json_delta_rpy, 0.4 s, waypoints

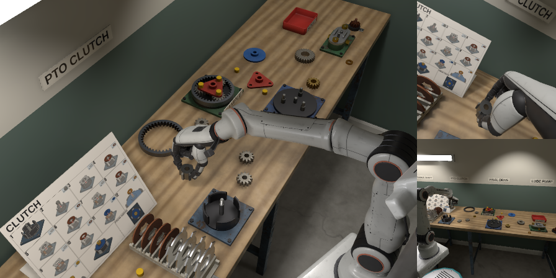R 608 259 139, -2 18 -98, 96 28 3, 19, tips 22 39 176, 21 94 178, 9 63 89, -14 60 80, -31 59 73. Base. Camera -159 778 1275, 53 -42 -73, -62 -78 0

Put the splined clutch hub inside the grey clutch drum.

{"arm": {"position": {"x": -78.9, "y": -39.2, "z": -1.4}, "rotation": {"roll": 0.0, "pitch": 0.7, "yaw": 5.6}, "grip": 0.03, "thumb": {"thumb_x": 0.9, "thumb_y": 16.7, "thumb_z": -4.2}, "index": {"index_x": 2.6, "index_y": -15.9, "index_z": -3.9}, "middle": {"middle_x": 0.0, "middle_y": -0.2, "middle_z": 0.0}, "ring": {"ring_x": 0.1, "ring_y": 1.5, "ring_z": -0.8}, "little": {"little_x": 0.6, "little_y": 0.0, "little_z": -0.2}}, "base": {"forward": 0.0, "left": -0.1, "turn_left": 0.0}}
